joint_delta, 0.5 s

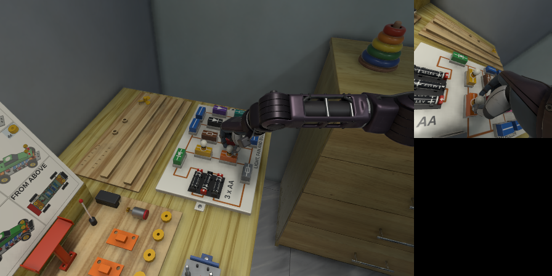R joints 68 70 -66 57 53 -65 55, 500 -617 71, 0 0 -100, 46 -89 0, 11, tips 15 23 105, 13 56 106, 5 38 59, -9 35 53, -18 34 47. Torso joints 567. Base. Camera 679 -171 568, -18 -69 -70, -97 23 2

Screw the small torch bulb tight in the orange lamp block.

R499500500500500501501489t492514500i508486498m500500500r500500500l500500500 B500500500
